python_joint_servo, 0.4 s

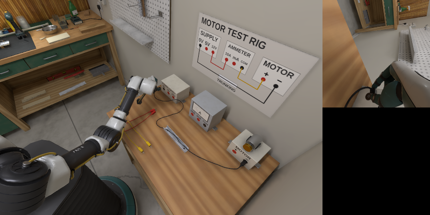R joints 49 -5 66 14 -61 -76, 741 -164 74, 59 -31 -75, 46 89 0, 2, tips 9 33 124, 16 54 126, 7 45 62, -10 43 56, -22 41 51. Torso joints 305. Base. Camera 88 -530 767, 57 30 -76, 43 -90 -3
arm.servo_j([0.862, -0.083, 1.151, 0.237, -1.060, -1.328])
arm.gripper.move(0.002)
arm.move_thumb(0.009, 0.033, 0.124)
arm.move_index(0.016, 0.054, 0.126)
arm.move_middle(0.007, 0.045, 0.062)
arm.move_ring(-0.010, 0.043, 0.056)
arm.move_little(-0.022, 0.041, 0.051)
torso.move(0.305)
base.move(0.000, 0.000, 0.000)

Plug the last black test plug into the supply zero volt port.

arm.servo_j([0.865, -0.081, 1.142, 0.240, -1.055, -1.330])
arm.gripper.move(0.000)
arm.move_thumb(0.013, 0.044, 0.122)
arm.move_index(0.018, 0.045, 0.122)
arm.move_little(-0.021, 0.041, 0.051)
